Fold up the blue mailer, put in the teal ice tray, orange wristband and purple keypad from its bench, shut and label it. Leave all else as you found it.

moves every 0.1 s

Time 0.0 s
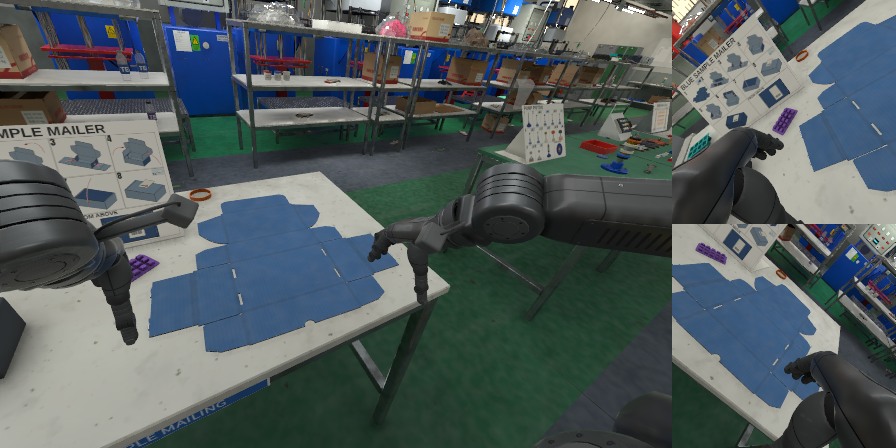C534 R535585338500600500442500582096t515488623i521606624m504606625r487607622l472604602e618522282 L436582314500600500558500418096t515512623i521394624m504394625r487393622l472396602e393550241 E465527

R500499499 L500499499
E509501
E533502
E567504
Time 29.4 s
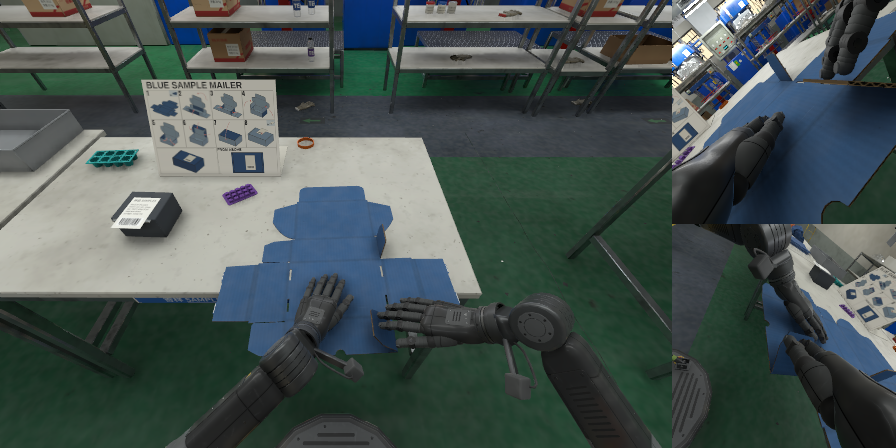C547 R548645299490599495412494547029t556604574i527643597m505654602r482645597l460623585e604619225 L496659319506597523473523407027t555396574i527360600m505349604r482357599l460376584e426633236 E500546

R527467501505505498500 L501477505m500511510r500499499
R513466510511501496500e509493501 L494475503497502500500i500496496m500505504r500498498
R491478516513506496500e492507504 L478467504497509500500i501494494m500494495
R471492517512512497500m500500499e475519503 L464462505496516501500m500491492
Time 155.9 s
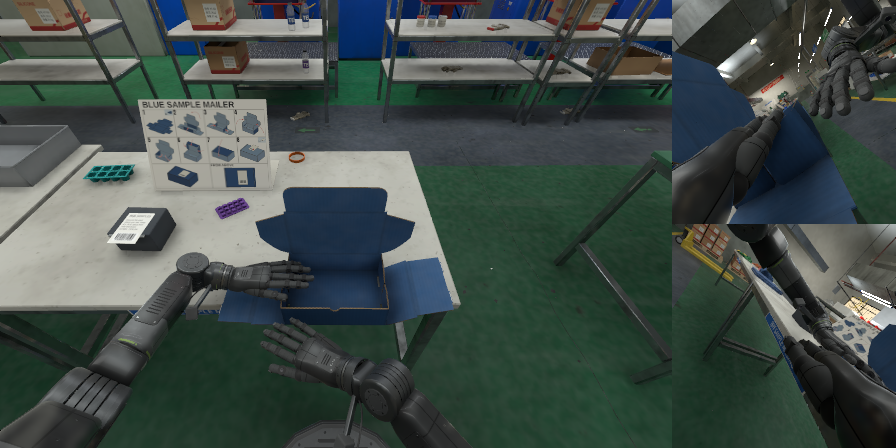C546 R483664296466592520419461544029t555604575i527643597m504653602r483645597l457623584e574633223 L468661338561579495421561497026t556395572i527356597m504350606r483356597l460380588e410619271 E500546

R532474478498504498500l503500501 L500514498l498506506
R539466497497506497500
R541464508497506496500l502499501 Ll499506506
R539464517497507496500 Lt502504505l499506506
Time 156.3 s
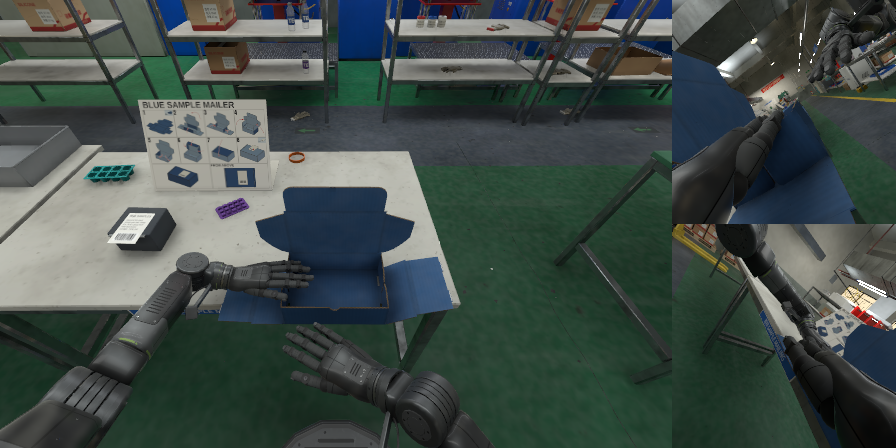C546 R498651292471594519421465551029t555604575i527643597m504653602r483645597l460623585e582629215 L468661338561579495421561496027t556395572i527356597m504350606r483356597l460378587e410619271 E500546

R534466526496509497500 Lt501504505
R527469536496511498500e491509526 Lt500504506
R519473545496513498500e481512536 Lt501504506l499506506
R514475551496514499500e477512544 Lt500503506
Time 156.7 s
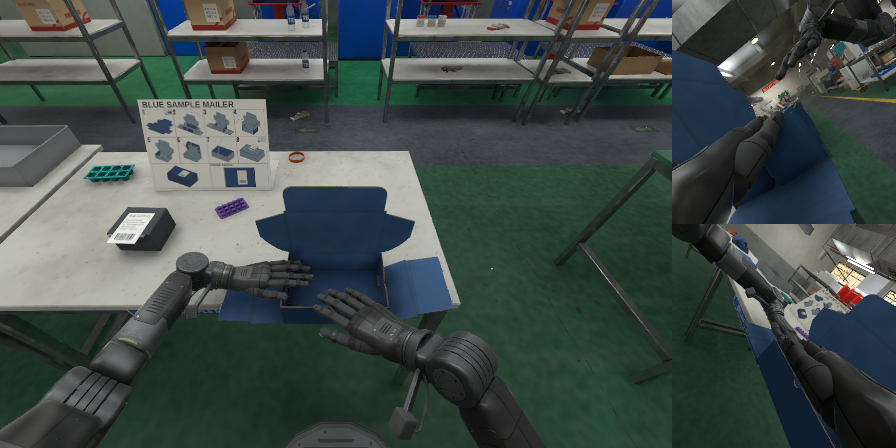C546 R510638305477596518429471564029t555604575i527643597m504653602r483645597l460623585e580631226 L467660338561579495421561496027t555395573i527356597m504350606r483356597l460378587e410619271 E500546

R512477553497514499500e477508548
R511480552497513499500e482504549 Lt501504506
R509483550498512500500e497497550 Lt502504505l499506505
R507489546499509500500e502494542 Ll499505505
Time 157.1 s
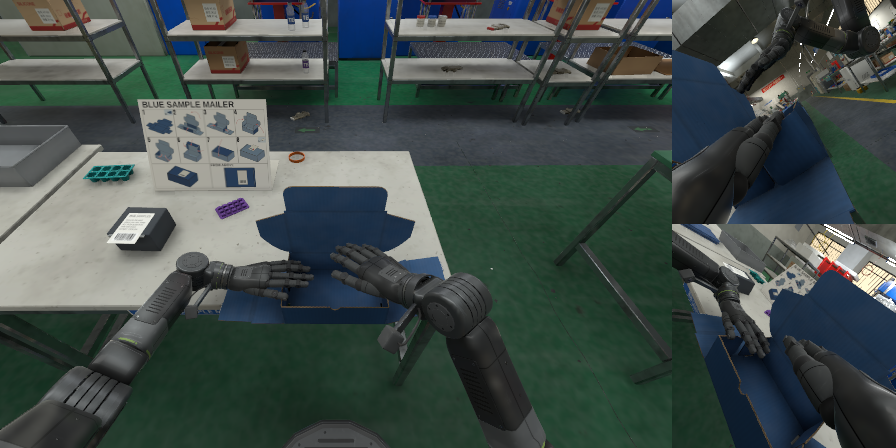C546 R515629326481597518443474578029t555604575i527643597m504653602r483645597l460623585e574633246 L468660338561579494421561495027t555395573i527356597m504350606r483356597l460379587e410618271 E500546

R505495541500506500500 Lt502505506m500501500l499505504
R503499537501504501500 Lt502505507m500497496l499504504
R501502536502502501500 Lm500496495
R501502528502501501500r498500500 Lt502505507
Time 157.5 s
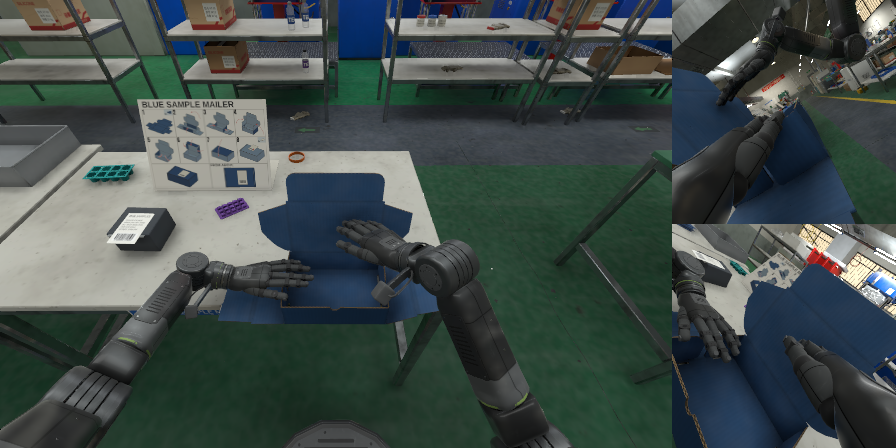C546 R517628342481596520448473581029t555604575i527643597m504653602r484644598l460623585e573631258 L468660338561579494421561495027t556396574i527356597m504351607r483356597l459378586e410618271 E500546

R501501515 Lt501505507
R506500494499500501500 Lt501505506l501504505
R516500472497499502500r496502498 Ll502504505
R525501457495498503500 Lt500505506
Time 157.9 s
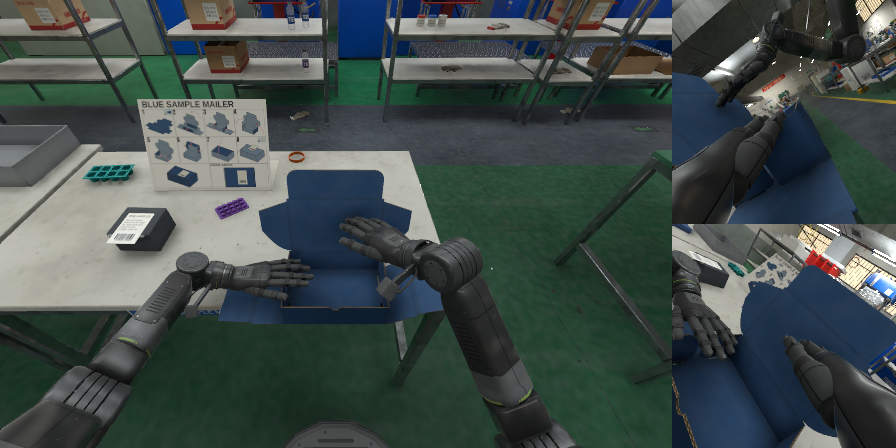C546 R520628339479596519448473581029t555604575i527643597m504653602r483645597l460623585e576631255 L468660338561579493421561494028t556396574i527356597m504350606r483356597l459377584e410618271 E500546

R529502451495497503500r497501498
R531504451495496504500r499501498e531496451 Lt504506507
R532507453496496504500r501500500 Lt506506507
R533511455497496505500r502499501 Lt505506507
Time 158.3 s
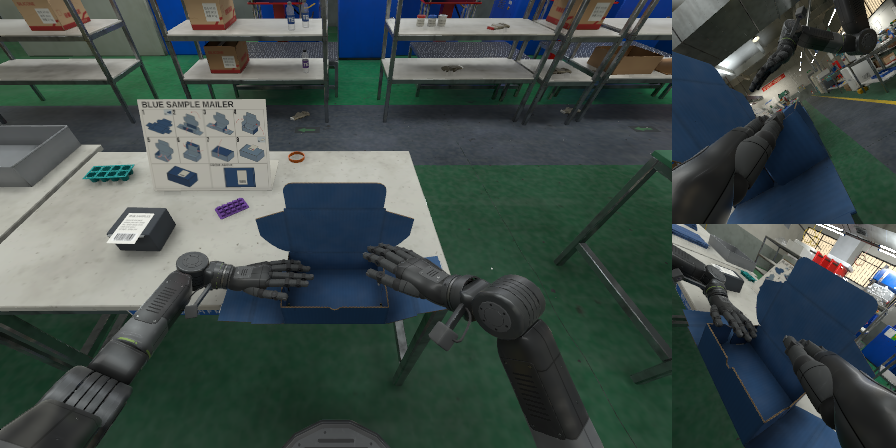C546 R532630319473596513446474580029t555604575i527643597m504653602r481646596l460623585e588629235 L468660338561579493421561494028t556396574i527356597m504350606r483356597l461377585e410618271 E500546

R534513457497496505500 Lt500505507l499505505
R527511467498497504500
R514505485
R503501498499499500500 Lt503506507
